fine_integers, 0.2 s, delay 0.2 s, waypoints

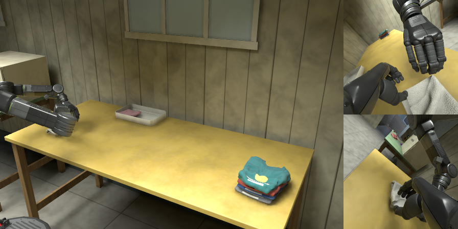R 409 -100 75, 22 19 -95, 23 94 25, 30, tips 15 24 125, 21 69 126, 4 69 125, -12 70 121, -27 72 109. L 516 -94 66, -17 -12 -98, 5 99 -13, 30, tips 15 -24 124, 21 -69 126, 4 -69 125, -13 -70 122, -27 -71 109. Base. Camera -735 -1627 905, 78 48 -39, 52 -85 -2
40856,-9981,7471,3813,28977,3318,3022,1496,2405,12467,2119,6946,12563,427,6909,12491,-1225,6972,12133,-2748,7194,10944,51564,-9439,6631,-942,-29707,1910,2987,1506,-2441,12433,2065,-6909,12556,409,-6947,12509,-1263,-6986,12174,-2738,-7142,10936,0,0,0

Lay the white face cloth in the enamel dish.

40871,-9933,7459,3814,28979,3314,2988,1542,2462,12403,2122,6939,12565,423,6882,12494,-1226,6957,12134,-2744,7134,10943,51582,-9115,6576,-912,-29711,1732,2924,1491,-2537,12442,2062,-6915,12554,410,-6953,12505,-1260,-6992,12171,-2733,-7161,10936,-31,33,6
